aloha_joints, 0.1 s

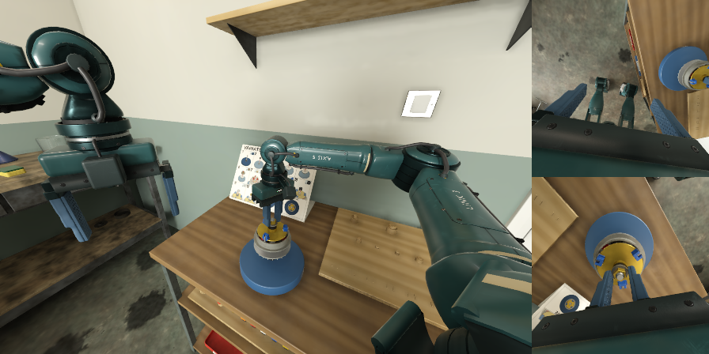R joints 107 56 -100 101 -80 91 -140, 460 -271 183, 0 2 -100, -9 100 2, 27. L joints 123 17 -93 87 -59 98 -109, 416 23 332, 0 0 -100, 0 -100 0, 110. Torso joints 311. Base. Head -30 25. Camera 109 -46 512, 79 -45 -42, -50 -87 0
[2.143, 0.290, -1.629, 1.514, -1.028, 1.706, -1.896, 1.00, 1.860, 0.969, -1.746, 1.770, -1.389, 1.589, -2.444, 0.25, 0.311, 0.000, 0.000, 0.000, -0.524, 0.435]

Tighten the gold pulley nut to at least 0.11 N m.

[2.143, 0.290, -1.629, 1.515, -1.027, 1.706, -1.896, 1.00, 1.858, 0.968, -1.742, 1.767, -1.386, 1.592, -2.480, 0.25, 0.311, 0.000, 0.000, 0.000, -0.523, 0.435]
